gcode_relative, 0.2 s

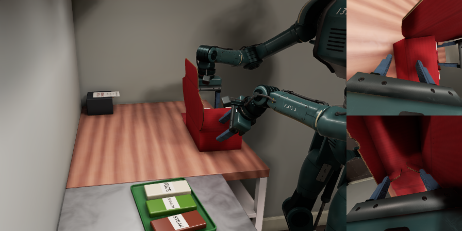R 477 -184 83, -1 -1 -100, 99 10 -1, 80. L 453 53 89, 47 -55 -69, -23 -83 51, 64. Base. Camera 655 1067 508, -4 -94 -34, -100 4 0

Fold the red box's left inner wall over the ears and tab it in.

T1 G91 G1 X0.0 Y0.0 Z0.0 A0.0 B0.0 C0.0 S79.8
T2 G91 G1 X4.5 Y-13.4 Z-1.7 A9.7 B0.5 C5.7 S59.2
